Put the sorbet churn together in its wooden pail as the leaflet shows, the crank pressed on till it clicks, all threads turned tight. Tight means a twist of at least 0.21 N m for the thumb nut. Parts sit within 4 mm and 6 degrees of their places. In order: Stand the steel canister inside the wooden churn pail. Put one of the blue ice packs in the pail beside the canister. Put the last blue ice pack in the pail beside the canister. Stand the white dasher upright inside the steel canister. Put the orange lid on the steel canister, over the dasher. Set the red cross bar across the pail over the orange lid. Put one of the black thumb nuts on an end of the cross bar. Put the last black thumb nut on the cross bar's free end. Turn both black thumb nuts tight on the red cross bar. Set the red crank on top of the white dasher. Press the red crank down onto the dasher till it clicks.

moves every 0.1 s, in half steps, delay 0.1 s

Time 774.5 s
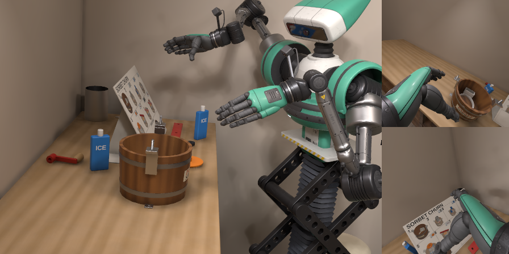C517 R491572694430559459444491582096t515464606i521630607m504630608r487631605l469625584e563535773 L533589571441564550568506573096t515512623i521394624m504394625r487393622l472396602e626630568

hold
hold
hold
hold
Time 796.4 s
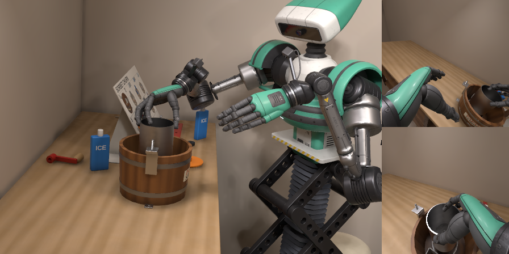C517 R483609604500578437401489487077t515497624i521574625m504604625r487600622l472586609e516612715 L532589560438564545563506578096t515512623i521394624m504394625r487393622l472396602e625630564

Rt499535498i500497500m501468498r501493501
Rt500540497i500495500m501467498
Ri500495500
Rt499538497i500498500m501468498
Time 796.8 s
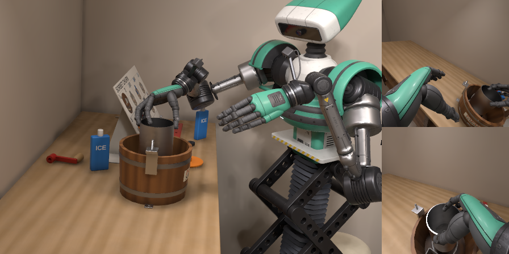C517 R483609604500578437401489487076t515497624i521573625m504604625r488600622l472586609e516612715 L532589560438564545563506578096t515512623i521394624m504394625r487393622l472396602e625630564

Rt499535498i500502500m502472499
Rt499531499i500505500m502473499r501494501
R501498501t499527500i500506501m502474500r501495501
R501500501m501472499
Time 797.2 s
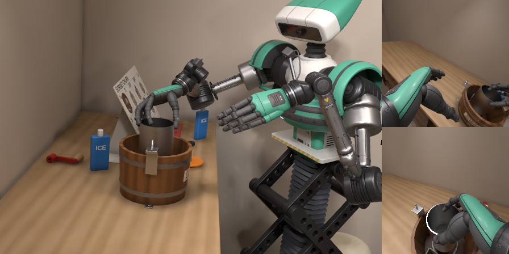C517 R483609604500578437401489487076t515497624i521573625m504604625r488600622l472586609e516612715 L532589560438564545563506578096t515512623i521394624m504394625r487393622l472396602e625630564

R501504501t499533499i500499500m501469499
R501506501t500536498i500496499m501469498l501501500
R503508503t500539497i500495499m501469498
R503508503
